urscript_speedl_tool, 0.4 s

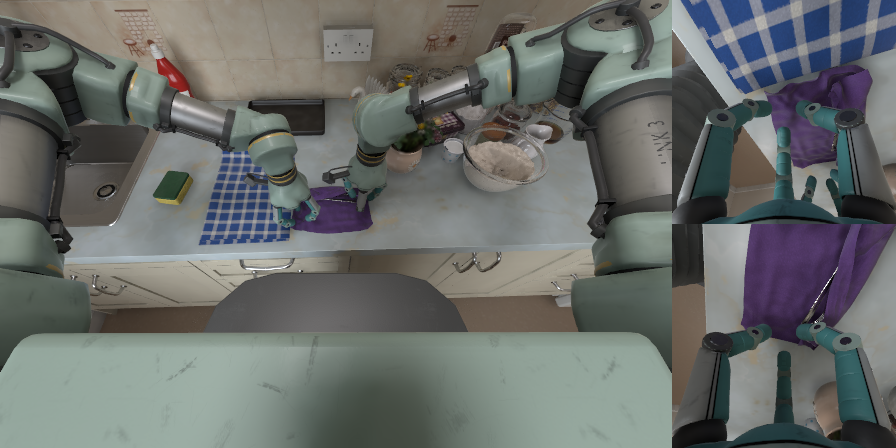R 64 517 370, -4 100 1, 18 0 98, 34, tips 0 -25 146, 22 12 146, -21 13 147. L -94 532 331, 8 100 0, -26 2 97, 32, tips 0 24 147, 21 -12 146, -21 -12 146. Base. Head 0 60. Camera 1485, 0 87 50, 100 0 0

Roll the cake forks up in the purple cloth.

speedl(in_tool([-0.035, -0.069, 0.048, 0.00, 0.00, 0.16]), a=5) # right
rq_move(195) # right
set_thumb([0.000, 0.000, 0.000]) # right
set_index([0.000, 0.000, 0.000]) # right
set_middle([0.000, 0.000, 0.000]) # right
speedl(in_tool([-0.002, -0.004, 0.017, -0.01, 0.05, 0.00]), a=5) # left
rq_move(197) # left
set_thumb([0.000, 0.000, 0.000]) # left
set_index([0.000, 0.000, 0.000]) # left
set_middle([0.000, 0.000, 0.000]) # left
set_base([0.000, 0.000, 0.000])
set_head([0.00, 0.00])
